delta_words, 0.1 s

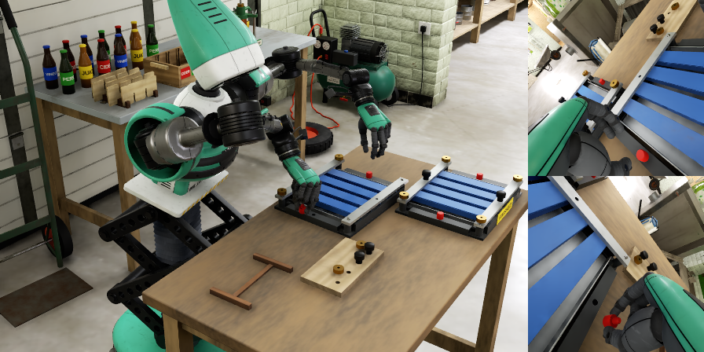R 99 892 1570, -15 98 -16, 80 2 -60, 5, tips 15 32 124, 15 61 125, 6 44 65, -10 42 58, -21 40 53. L 309 836 1802, 4 100 -6, -44 7 90, 34, tips 15 -22 124, 24 -71 125, 6 -71 125, -10 -40 66, -22 -39 60. Base. Camera 940, 0 45 89, 100 0 0

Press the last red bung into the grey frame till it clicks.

R right 3 down 1 near 10 tipaway 7 ccw 3 tipright 3 close 5t500506499i501495499m500500500r500499500l501500500 L right 0 tipaway 0 open 1t500500500i500500499m500500500r500500500l500500500 B500500500
